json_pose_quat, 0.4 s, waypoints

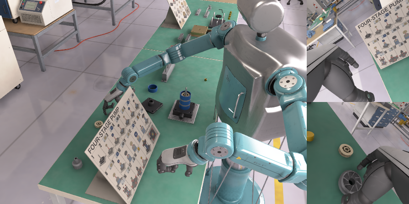R 645 -266 830, 0 17 -99, 100 -2 0, 44, tips 15 6 124, 15 87 125, 6 43 74. L 506 386 1107, -5 -13 -99, -94 34 0, 44, tips 15 -6 124, 15 -87 125, 6 -44 74. Base. Camera 683 884 1783, -17 -77 -62, -98 22 0
{"right": {"position": [0.645, -0.266, 0.830], "rotation": [0.061, -0.712, -0.697, -0.059], "gripper": 0.044, "thumb": [0.015, 0.006, 0.124], "index": [0.015, 0.087, 0.125], "middle": [0.006, 0.043, 0.074]}, "left": {"position": [0.506, 0.386, 1.107], "rotation": [0.058, 0.572, -0.817, 0.039], "gripper": 0.044, "thumb": [0.015, -0.006, 0.124], "index": [0.015, -0.087, 0.125], "middle": [0.006, -0.044, 0.074]}, "base": [0.000, 0.000, 0.000]}

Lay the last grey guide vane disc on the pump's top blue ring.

{"right": {"position": [0.645, -0.266, 0.814], "rotation": [0.064, -0.708, -0.701, -0.061], "index": [0.015, 0.088, 0.125], "middle": [0.006, 0.043, 0.073]}, "left": {"position": [0.505, 0.386, 1.108], "middle": [0.006, -0.043, 0.074]}, "base": [0.000, -0.001, -0.001]}
